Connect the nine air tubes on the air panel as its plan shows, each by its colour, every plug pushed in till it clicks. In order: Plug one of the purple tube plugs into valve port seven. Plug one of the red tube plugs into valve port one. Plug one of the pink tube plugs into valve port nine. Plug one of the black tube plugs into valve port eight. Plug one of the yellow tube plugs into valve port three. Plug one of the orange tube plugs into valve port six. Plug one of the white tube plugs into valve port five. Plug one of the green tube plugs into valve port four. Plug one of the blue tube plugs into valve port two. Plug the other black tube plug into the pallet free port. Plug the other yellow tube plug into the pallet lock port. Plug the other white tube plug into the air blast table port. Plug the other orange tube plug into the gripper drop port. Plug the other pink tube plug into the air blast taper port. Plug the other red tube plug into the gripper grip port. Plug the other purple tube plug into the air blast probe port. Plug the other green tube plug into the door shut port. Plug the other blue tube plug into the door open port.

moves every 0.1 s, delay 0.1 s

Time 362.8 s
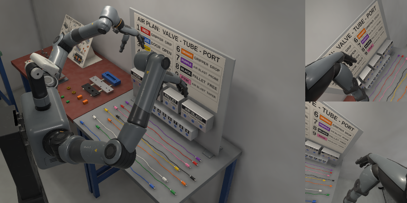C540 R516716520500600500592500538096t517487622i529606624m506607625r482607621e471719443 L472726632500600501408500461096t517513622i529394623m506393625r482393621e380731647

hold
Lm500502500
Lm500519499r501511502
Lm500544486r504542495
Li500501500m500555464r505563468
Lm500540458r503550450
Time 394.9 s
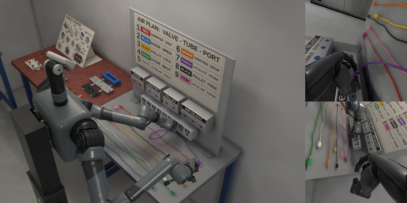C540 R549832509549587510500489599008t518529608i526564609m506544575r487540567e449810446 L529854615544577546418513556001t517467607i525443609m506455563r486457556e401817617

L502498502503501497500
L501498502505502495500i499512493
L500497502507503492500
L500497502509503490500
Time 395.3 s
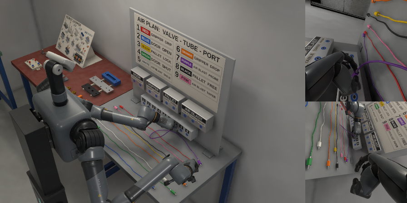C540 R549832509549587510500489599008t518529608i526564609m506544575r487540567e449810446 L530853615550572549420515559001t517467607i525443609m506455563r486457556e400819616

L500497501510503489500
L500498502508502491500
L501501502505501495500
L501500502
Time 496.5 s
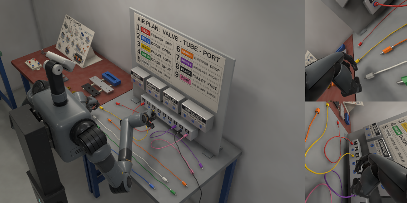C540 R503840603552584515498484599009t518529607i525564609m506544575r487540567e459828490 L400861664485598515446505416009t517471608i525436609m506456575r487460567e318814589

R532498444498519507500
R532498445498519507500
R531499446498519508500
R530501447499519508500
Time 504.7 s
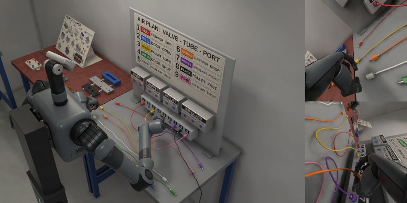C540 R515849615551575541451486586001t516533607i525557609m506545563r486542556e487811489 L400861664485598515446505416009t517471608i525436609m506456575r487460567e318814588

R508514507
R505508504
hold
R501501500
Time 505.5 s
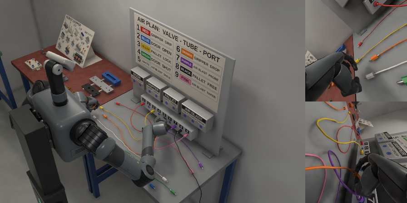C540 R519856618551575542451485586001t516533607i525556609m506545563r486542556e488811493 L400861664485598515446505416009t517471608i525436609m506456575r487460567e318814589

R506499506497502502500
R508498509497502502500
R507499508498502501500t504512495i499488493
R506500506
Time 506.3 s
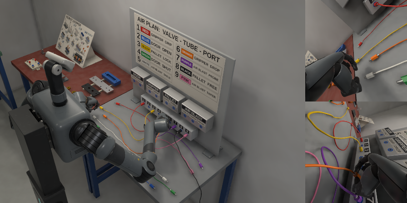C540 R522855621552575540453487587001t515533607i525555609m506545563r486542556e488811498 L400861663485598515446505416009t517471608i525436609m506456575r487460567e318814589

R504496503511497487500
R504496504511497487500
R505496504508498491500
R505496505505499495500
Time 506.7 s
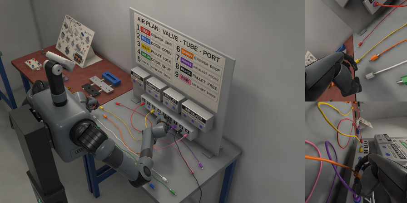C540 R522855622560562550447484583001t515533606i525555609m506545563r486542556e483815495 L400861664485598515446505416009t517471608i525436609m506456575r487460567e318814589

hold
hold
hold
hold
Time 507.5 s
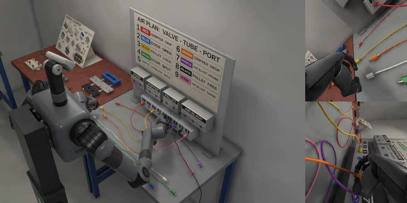C540 R522854622561562550448483584000t515533607i525555609m506545563r486542556e483816495 L400861664485598515446505416009t517471608i525436609m506456575r487460567e318814589

R493501494492503510500
R493498494495501507500
R495498495497500503500e502499498
hold
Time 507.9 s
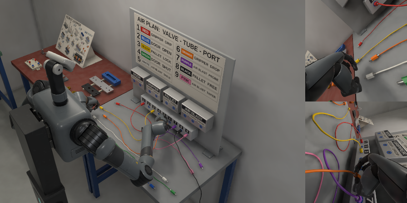C540 R520855620553574540453486587000t514534607i525555609m506545563r486542556e486813495 L400861664485598515446505416009t517471608i525436609m506456575r487460567e318814589

hold
hold
hold
R502502504500501501500
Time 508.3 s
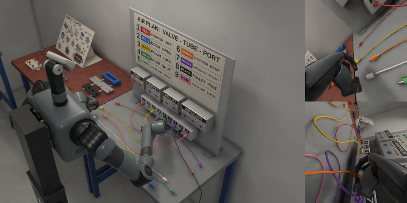C540 R519855619553575539453487587000t514534607i525555609m506545563r486542556e486813495 L400861664485598515446505416009t517471608i525436609m506456575r487460567e318814589

R504504507500501502500
R506504508500501502500
R506503507t505512495i499488493
R505501505500501499500
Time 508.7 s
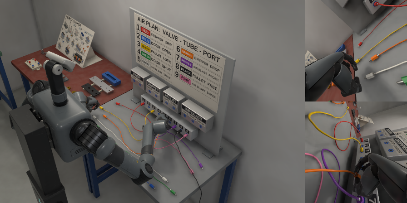C540 R521857622552576539455486588000t514534607i525555609m506545563r486542556e486813498 L400861664485598515446505416009t517471608i525436609m506456575r487460567e318814589

R504499503501501498500
R504497503502499498500
R504497503502498497500
R504496502504498495500
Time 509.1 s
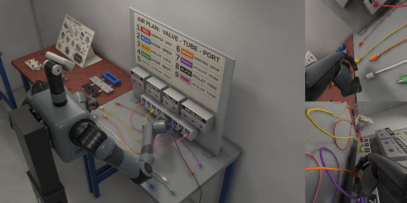C540 R521856622553574540454486587000t515533607i525555609m506545563r486542556e486813499 L400861664485598515446505416009t517471608i525436609m506456575r487460567e318814589

R504494502506497493500
R504493502508497490500
R504495502510497488500
R505497502508497491500
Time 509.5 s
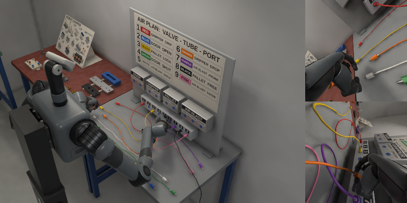C540 R521854623559564549449483584000t515533607i525555609m506545563r486542556e484815496 L400861664485598515446505416009t517471608i525436609m506456575r487460567e318814589

R505499502
hold
hold
hold
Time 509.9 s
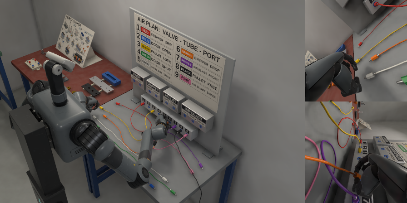C540 R522854623561558553446482582000t515533607i525555609m506545563r486542556e482817495 L400861664485598515446505416009t517471608i525436609m506456575r487460567e318814589

R502500501498501502500t504514494
R500501499495503506500i499487493
R497503496492504510500
R495504494491504511500i499487492
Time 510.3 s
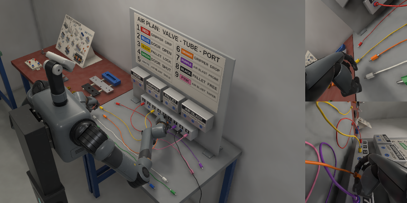C540 R522855622559564549449483584000t514533607i525555609m506545563r486542556e482816496 L400861664485598515446505416009t517471608i525436609m506456575r487460567e318814589

R493501493492502509500
R493499493494501507500
R495498496
hold
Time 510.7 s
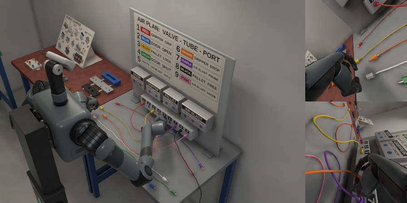C540 R519856619552575540454486588000t514533607i525555609m506545563r486542556e486813495 L400861664485598515446505416009t517471608i525436609m506456575r487460567e318814589

hold
hold
R504501502500500499500
R507502504501501498500t505513494i499488493
R508503505502501498500
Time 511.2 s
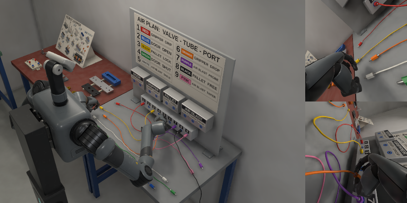C540 R519856619553575540454486588000t514533607i525555609m506545563r486542556e486813495 L400861664485598515446505416009t517471608i525436609m506456575r487460567e318814589

R508502504501501498500
R506500504501500498500
R504500503501500498500
R504498503502499497500
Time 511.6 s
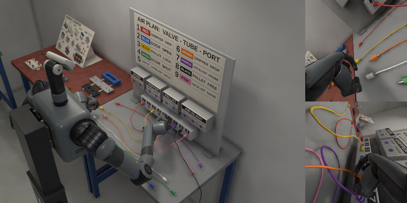C540 R522857621555573540454486588000t515533607i525555609m506545563r486542556e485814497 L400861664485598515446505416009t517471608i525436609m506456575r487460567e318814589

R504496503503498497500
R504495502503498497500
R504494502504498496500t503512495i499489494
R502496501506497492500
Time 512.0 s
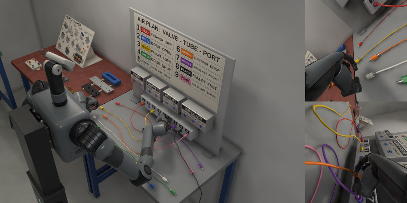C540 R523855621557569544452485586001t515533607i525555609m506545563r486542556e485814496 L400861664485598515446505416009t517471608i525436609m506456575r487460567e318814589

R502495501508496490500
R502495502506497493500
R503495503504498496500
hold
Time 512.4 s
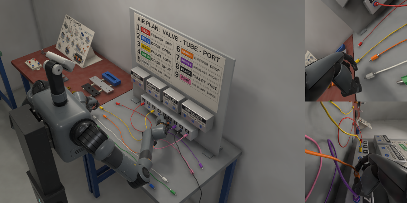C540 R523854622562559552447483583001t515533607i525556610m506545563r486542556e482816495 L400861664485598515446505416009t517471608i525436609m506456575r487460567e318814589

hold
R503497503
Rt505516492i499484488
R502496503502499497500t505519490i499482486
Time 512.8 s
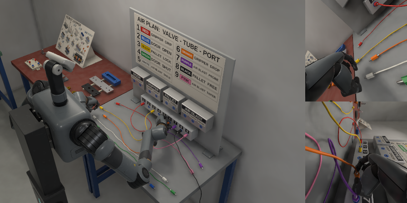C540 R523854622562558553446483582001t515533607i525556610m506545563r486542556e482816495 L400861664485598515446505416009t517471608i525436609m506456575r487460567e318814589

R503496503503499496500i499481486
R504496504503499497500t505520490
R505496505502499498500
R506496505
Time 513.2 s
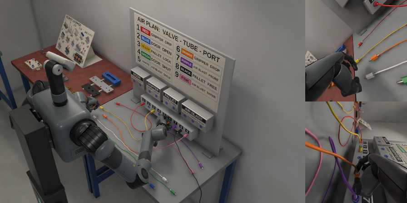C540 R523854623563555554445483582000t515533607i525556610m506545563r486542556e481817495 L400861664485598515446505416009t517471608i525436609m506456575r487460567e318814589

R507496506
hold
R507496505
hold
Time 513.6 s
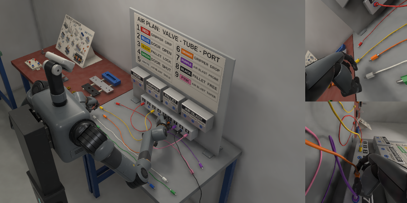C540 R524854623564554554445483582000t515533607i525556610m506545563r486542556e481817496 L400861664485598515446505416009t517471608i525436609m506456575r487460567e318814589

hold
R505497504t503511495i499489493
R504498502t500501500i500499500
Rt500499500i500501500
R503498501t500498500i500501500
R501499498t500498500i500502500
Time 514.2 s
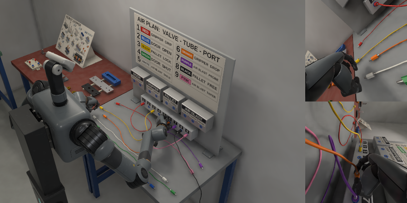C540 R524854623564554555445482581002t515533607i525557610m506545563r486542556e481817496 L400861664485598515446505416009t517471608i525436609m506456575r487460567e318814589

R498500495t499497500i500502499
R495499492t500492501i501508499m500499504r500499503
R492498489t502491501m500499507r500499505
R492498489t502491502i500504500m500498507r500499505
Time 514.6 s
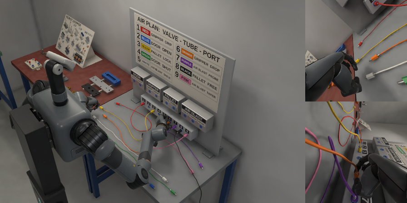C540 R522853622564554556444482581005t515531606i525561610m506545564r487542557e480818494 L400861664485598515446504416009t517471608i525436609m506456575r487460567e318814589

R494499490t502493501m500500506r500499506
R496500495t502496501m500500504r500499505
R498500498t502499500m500501503r500499504
Rt501501501m500500502r500500502
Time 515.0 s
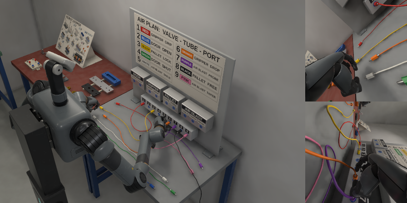C540 R520853619564553556444482581014t517524608i526565609m506544573r487540564e479818490 L400861664485598515446505416009t517471608i525436609m506456575r487460567e318814589

Rt501502500
hold
Rt500501500
R500501500501500500500i500498499 Lt500502500i500498500
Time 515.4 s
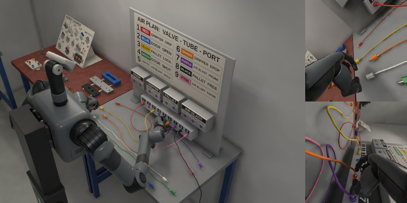C540 R520853619564554556444483581011t518527608i526565609m506544575r487540566e479818490 L400861664485598515446505416009t517471608i525436609m506456575r487460567e318814589

Rt499506500i499494499 L501503498498501498500t500503500i500496500
Rt499504500 L503507496496502496500
Rt500504500i500495500 L504512494493502493500
R499500500i500497501 L506518492490503490500
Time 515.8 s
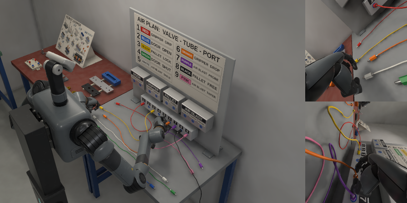C540 R520853619564553556444482581005t517531608i525560609m506544575r487540566e478819490 L401862663488599512445504416013t517474608i526433609m506456575r487460567e318814588

R499500501i500498500 L505519493492503492500
Rt500503500 L502516496495502495500
R502500502t500500499i500499499 L501514497
R504500503t500504498i499495498m500500499r500500499 L501512499
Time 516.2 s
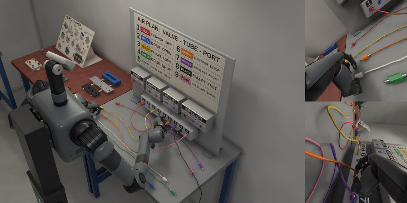C540 R519853619564553556444482581000t517534608i525557609m506544575r487540566e478819490 L403871660500600501442500418013t517474608i526432609m506456575r487460567e317813587

R506500505t500503500i500499500m500501500r500500501 L501509500
R507500506t501504499i500497499m500500499r500500499 L500506500
R510500507t501508497i500495497m500500497r500500497 L500504500
R512501508t501509496i499494498 Lt500501500
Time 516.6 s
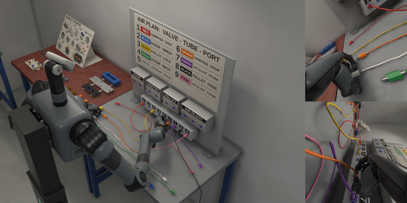C540 R521853620563553556444482581000t517534608i525555607m506544574r487540566e479818492 L404873660500600501442501418013t517474607i526432609m506456575r487460567e318814587

R512501508t501511495m500500497r500500497 Lt500502500
Rt501512494i499494498m500500497r500500497 Li500501500
Ri499492497m500500497
Rm500500497r500500497
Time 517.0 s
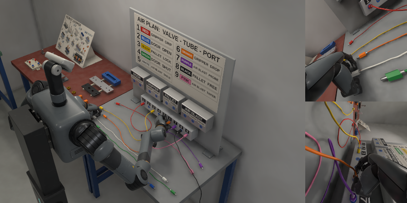C540 R522853621563553556444482581000t517533608i525555606m506544570r487540562e481817493 L403874659500600501442501418013t517474607i526433609m506456575r487460567e318814587

Rt501511495i499493498 Lt500500501i500501500
R508501504t501505498i500497499m500500501r500501500 Lt500496501i500505501
R507501503t500499500i500501500r500500502 Li500505500
R505500502 Li500505500
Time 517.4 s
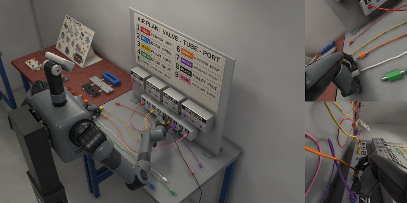C540 R522853621563553556444482581000t518533608i525554606m506544568r487541560e481817493 L403874659500600501442501418010t517473607i526436609m506456575r487460567e318814587

R502499500499500500500t500498501i500502501 Lt500498500i500505500
R497494497498501502500t500497500i500503501 Lt500498500i500505500
R492488493497501504500t500496500i501505501 Lt500498500i500505500
R485482487494503508500i501505501m500500502r500500501e498500487 Lt500501500i500501500
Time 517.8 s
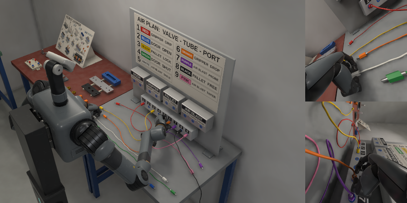C540 R521851621563555555445482581003t518531608i525557606m506544569r487540561e481817492 L404874660500600501442501418005t517470607i525441609m506456575r487460567e318814587

R480478480492507512500t500499500i501504502m500500504r500500503e494502485 Lt500499500i500501499m500501498r500500498
R482478472491511513500i500503502m500500504r500500504e489505483 Lt501497499i500502498m500500497r500500497
R488481464492515514500i500502502m500500503e484506481 Lm500500497r500500497
R500487455494519513500i500502501m500500502r500500502 Lt501496500i500504499m500500497r500500497
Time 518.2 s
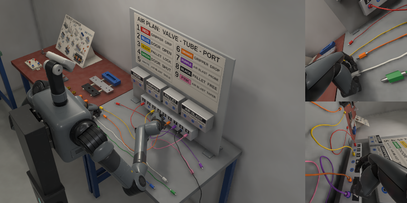C540 R513842608557573538462483591008t518529607i525562608m506544573r487540565e476819483 L404874660500600501442501418004t518469606i525442608m506456572r487460564e318814587

R511492447495522512500 L499502499501500501500t500497500m500500497r500500497
R518496443496524511500r500500501 L499502499506500505500
R521497441497524511500 L500502499512500510500m500500497r500500497e508508491
R522497441498524510500 L501502498516499514500
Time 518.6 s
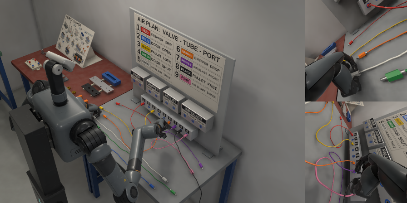C540 R517840586553583518492484598008t518529607i525564609m506544575r487540566e469820474 L404874660495600507442503419003t517469606i525442608m506456569r487460561e318815586

R522498443498524510500 L501503498519499516500m500500497r500499497
R521499443497524510500 L501503499521499516500
R520500442497524509500 L500504499521500517500t501496500i500504499m500500497r500499498
R516505443498524508500 L500504499521500518500e512507498
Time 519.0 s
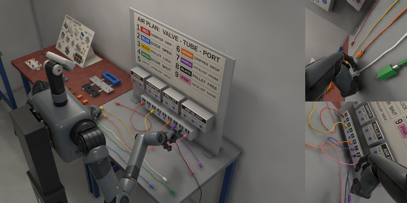C540 R526839561543590499528488595009t518529607i525564609m506544575r487540567e460819464 L403873660473590534442513420002t517469606i525443608m506456566r487459558e324819580

R512511446499523506500 L499505499521499517500e511507503
R507519448500523505500 L499505500518499514500m500499499r500499499
R503525448500524503500 L499506501512500510500
R501528448500524502500 L498505501507500506500
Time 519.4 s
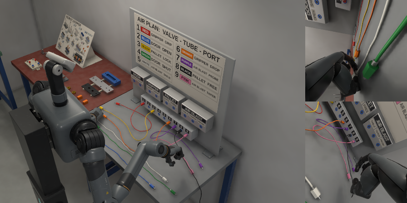C540 R530844537532594487560491580009t518529607i525564609m506544575r487540567e448819457 L403872660455569556438522424002t516469607i525444607m506455564r486458557e329822580

R500529449500523502500 L498505501
R500527452500522502500
R500524457500520502500
R500518469500515502500
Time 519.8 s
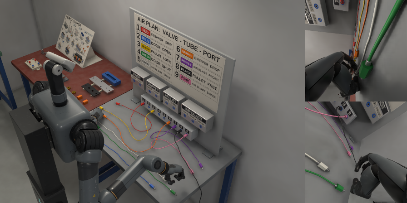C540 R529856515523595479583492556009t518529607i525564609m506544575r487540567e432820456 L403872660453565559438523425003t516469607i525444607m506455563r486457556e330823581

R500511481500509501500
R500505491500504500500
hold
R500501500499501500500
